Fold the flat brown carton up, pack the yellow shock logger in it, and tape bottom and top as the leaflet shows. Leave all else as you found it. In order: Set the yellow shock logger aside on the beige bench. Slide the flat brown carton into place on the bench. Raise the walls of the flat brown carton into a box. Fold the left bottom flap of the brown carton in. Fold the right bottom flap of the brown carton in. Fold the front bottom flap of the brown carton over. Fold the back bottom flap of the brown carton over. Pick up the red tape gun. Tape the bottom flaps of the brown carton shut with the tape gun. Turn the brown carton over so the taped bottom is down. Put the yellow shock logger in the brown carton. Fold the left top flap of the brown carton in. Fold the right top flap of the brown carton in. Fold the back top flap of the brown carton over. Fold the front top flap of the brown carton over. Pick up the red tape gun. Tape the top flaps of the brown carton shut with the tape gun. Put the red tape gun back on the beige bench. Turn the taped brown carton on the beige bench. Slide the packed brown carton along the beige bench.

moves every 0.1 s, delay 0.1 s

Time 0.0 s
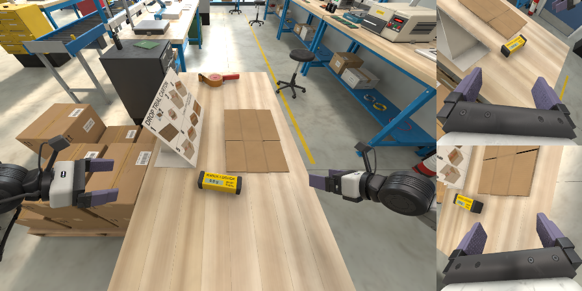C550 R580615311455568558589530534094e647587216 L430594299576553539550492414094e363619224 E500550

hold
E508500
E527500
E556500
E588500
E617500
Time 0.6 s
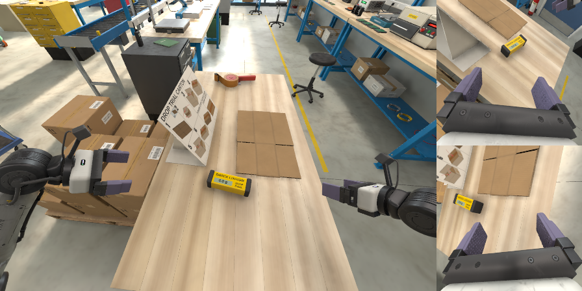C550 R591615298464568564593530521094e644587195 L441594308580553528537492408094e363619244 E508550

E639500
E653500
E659500
E655500
E642500
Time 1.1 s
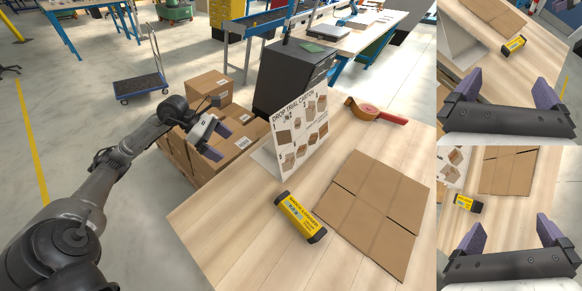C550 R614615213519568571582530450094e579587103 L512594325577553464462492408094e412619333 E552550

E620500
E592500
E558500
hold
hold
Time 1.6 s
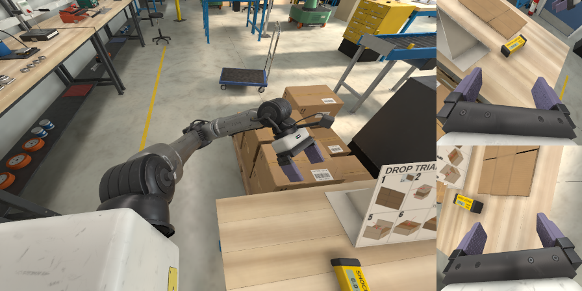C550 R589615155553568551544530415094e502587078 L560594303547553429420492441094e479619362 E584550

hold
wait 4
E494500
E480501
E460503
E437505
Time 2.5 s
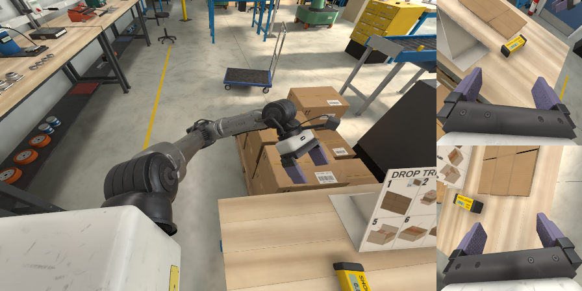C550 R589615155553568551544530415094e502587078 L560594303547553429420492441094e479619362 E584550

E413507
E391508
E372509
E355510
E340512
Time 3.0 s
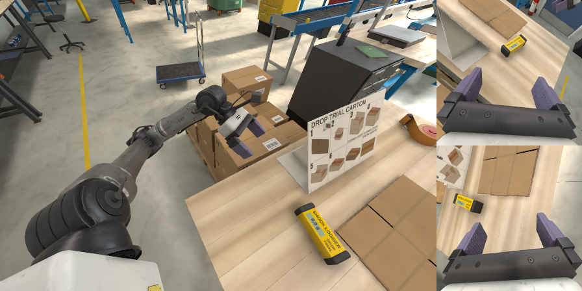C552 R610615197529568567573530439094e560586093 L526594322571553453449492414094e428619344 E561552

E329513
E321513
E317513
E317513
E320513
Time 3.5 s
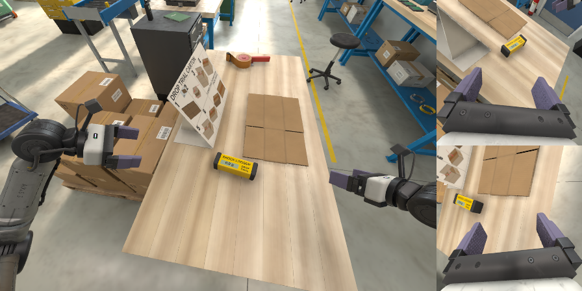C556 R585613307459568561591530528094e646585208 L435592305578553534544492411094e363617235 E504556

E327513
E336512
E350511
E366510
E386508
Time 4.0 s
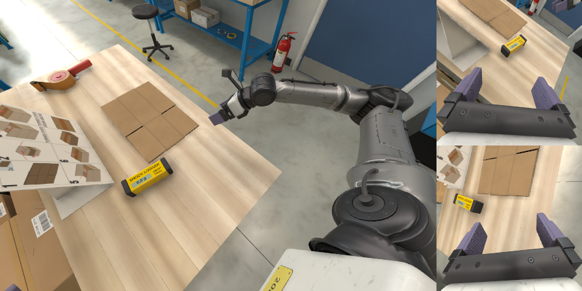C559 R497612348427568509539530587094e611583328 L400591233526553581596492474094e405616133 E455559

E407507
E431505
E455503
hold
hold
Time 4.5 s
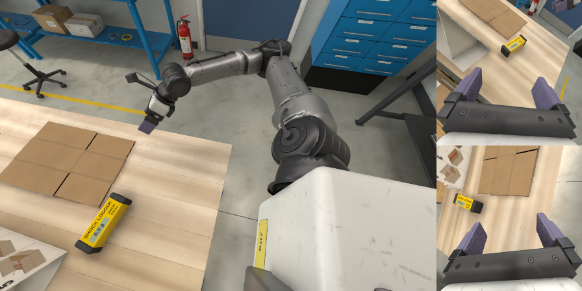C562 R434611330434568468485530594094e540583375 L414590180478553582595492531094e473615099 E422562

hold
hold
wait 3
B500497502
B500489509
B500477518
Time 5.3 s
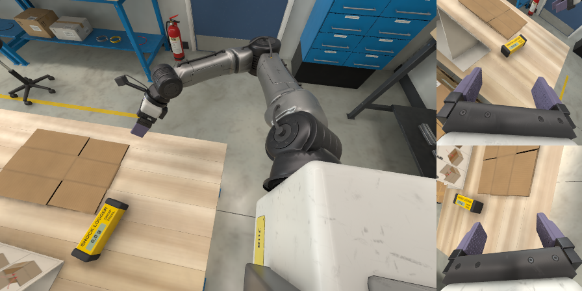C562 R431611328435568466482530594094e535583377 L416590178475553581594492534094e478615098 E420562

B500465528
B499454536
B497446542
B495440547
B493437550
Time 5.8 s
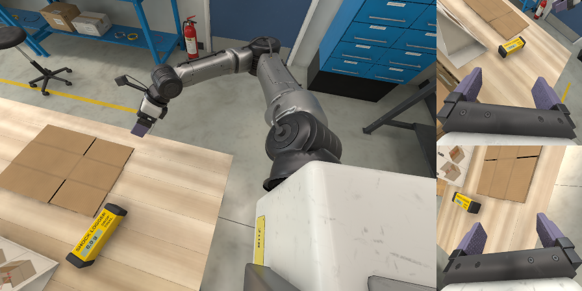C562 R431611328435568466482530594094e534583380 L416590177475553581594492534094e481615100 E420562

B490437551
B488439549
B487444546
B487450541
B488459534
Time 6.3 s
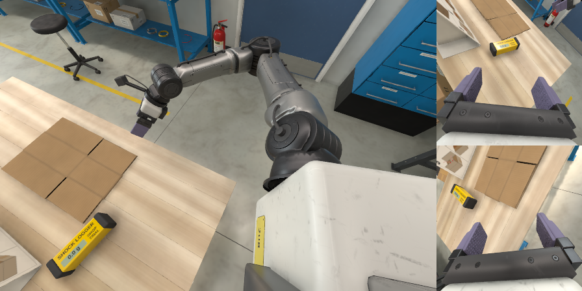C562 R431611328435568466482530594094e534583379 L416590178475553581594492534094e481615100 E420562

B489470526
B492481517
B497491508
hold
hold
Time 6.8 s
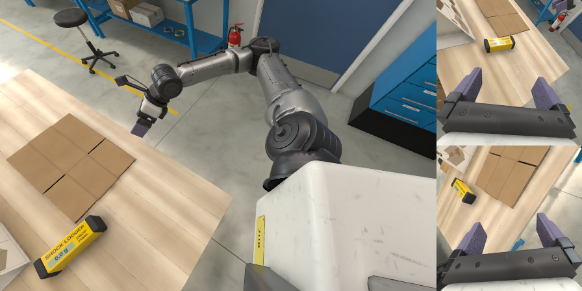C562 R431611328435568466482530594094e535583376 L416590178475553581594492534094e477615098 E420562

hold
hold
hold
hold
hold
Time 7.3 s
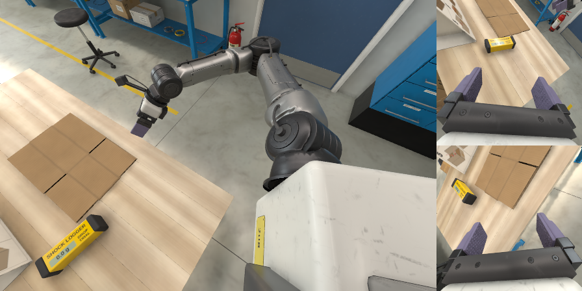C562 R431611328435568466482530594094e535583376 L416590178475553581594492534094e477615098 E420562

hold
hold
E501500
E515498
E542495
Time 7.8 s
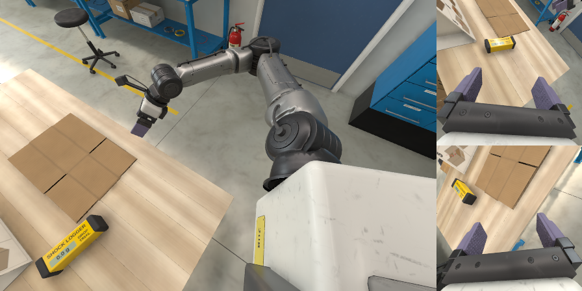C562 R431611328435568466482530594094e536583376 L416590178475553581594492534094e477615098 E420562

E576491
E607487
E629485
E639483
E634484
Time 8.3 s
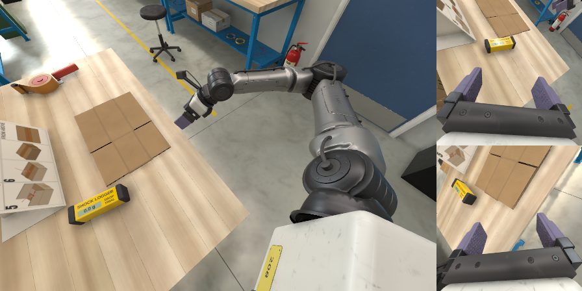C560 R466612344427568489514530595094e581583355 L403591207503553585600492501094e435616111 E439560

E616486
E585490
hold
hold
hold
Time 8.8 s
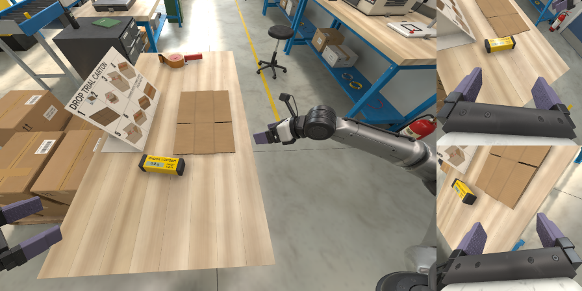C555 R541613338436568536568530567094e639585278 L407592267554553566580492441094e375617172 E476555

hold
hold
hold
hold
L508504513499505506500
L516509526498510512500
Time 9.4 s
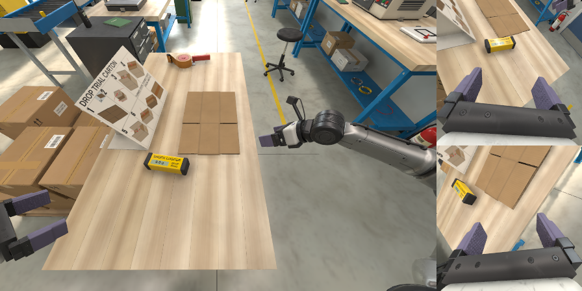C555 R543613337437568537570530565094e640585275 L409593270556553564578493438094e374617176 E478555

L522513538497514517500
L525516543496517519500
L527517545495519520500e513494571
L527517545495520519500
L527518545495521518500
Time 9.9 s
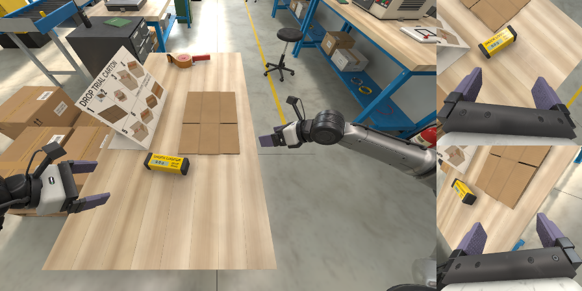C555 R543613337437568537570530565094e640585275 L422601292551575543555510417094e376614205 E478555

L526518544494522516500
L526519544494523515500
L526521544493523514500
L526523543493524512500e531473551
L524524540493524511500
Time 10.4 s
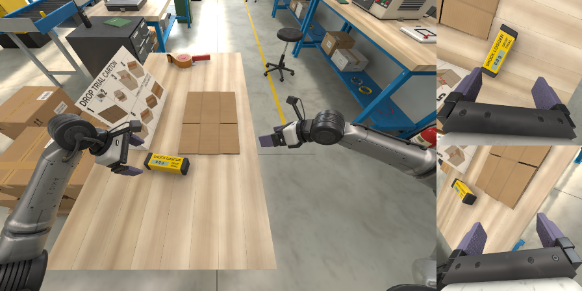C555 R543613337437568537570529565094e640585275 L436611316539591513512509401094e390606238 E478555

L517524531494520509500
L511522520495514506500
L505514509497508503500
L501506502
L499501500
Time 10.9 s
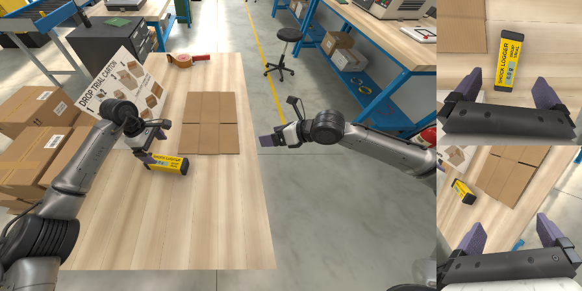C555 R543613337437568537570529565094e640585275 L443621328529596495484500401094e405597255 E478555

hold
hold
R500500501
R499499504501501501500
R498497509503503502500
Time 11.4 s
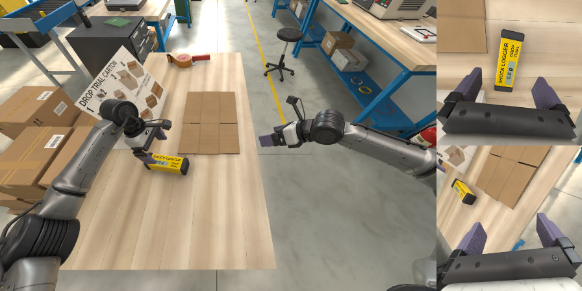C555 R543613338437568537570530565094e640585275 L443621328529596495483500401094e405597255 E478555

R498495513504504504500
R497493517505505505500
R496491521507506506500e495505505
R495488524508506507500e494506506
R495486527509507509500e493506507
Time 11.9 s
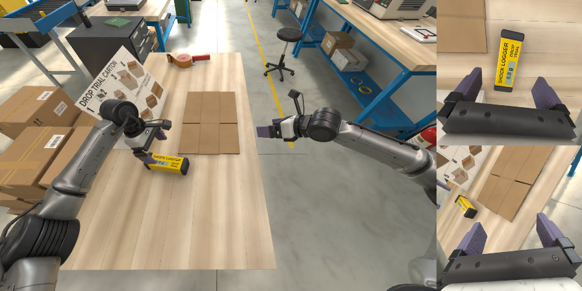C555 R542610347435558549573530562094e638588276 L443621328529596495484500401094e405597255 E478555

R494484529510507510500e492508508
R493481529512507511500e490510509
R492479529513506512500e490510509
R491477529513505513500e489509510
R489475527514503513500e486510512
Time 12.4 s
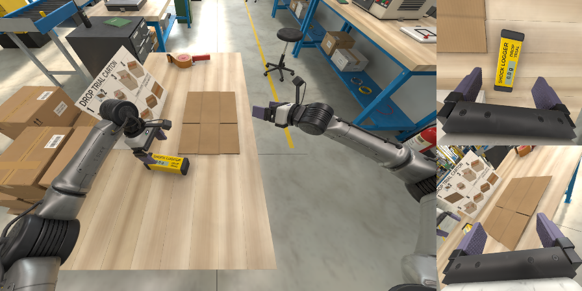C555 R538600362433532566574532559094e634592281 L443621328529596495484500401094e405597255 E478555

R488473524514501513500e485511512
R486473521514499513500e484512512
R483473517515497513500e481511514
R480476513515495512500e480509515
R477478509514492510500
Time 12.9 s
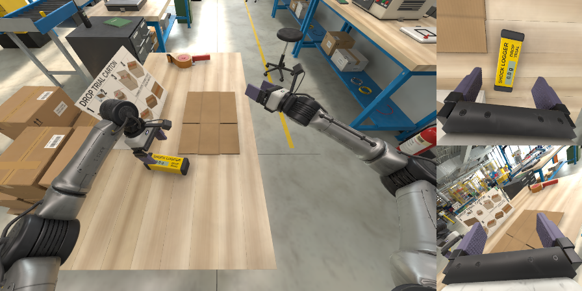C555 R530585374428497569565532569094e625597288 L443621328529596495484500401094e405597255 E478555

R473481504513489507500
R471485501512487505500e477507515
R468490498510486502500e475507515
R466497495508484498500e474505515
R465503492507483495500e474503515
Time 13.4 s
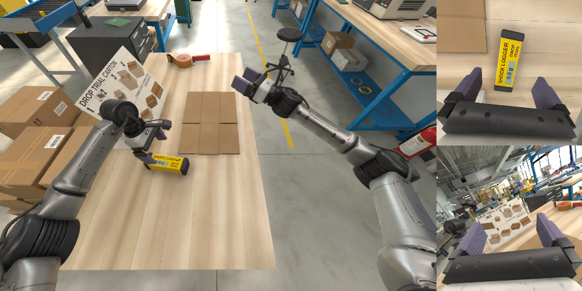C555 R514578375415477548544520588094e613601296 L443621328529596495484500401094e405597255 E478555

R464509492506484492500e474502514
R464515492503485488500e473500514
R466520493501485485500e473498514
R468526494500486482500e473497513
R471529496498489480500e473496512
